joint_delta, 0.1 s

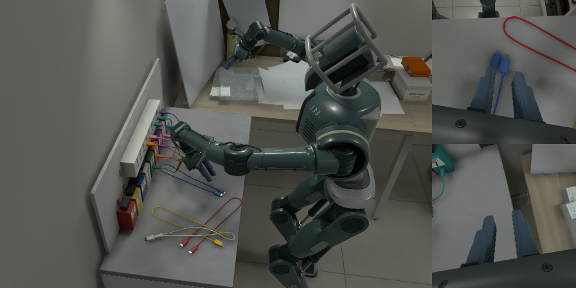R joints 35 78 -10 117 74 -87 28, 461 -408 260, 57 -1 -82, 0 -100 1, 22. L joints 88 11 -106 57 114 -107 -152, 462 115 84, -55 17 -81, 30 95 0, 22. Torso joints 384. Base. Camera 318 1189 1175, 9 -75 -65, -99 -13 2

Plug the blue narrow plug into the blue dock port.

L479460493480465508448500 B500500500
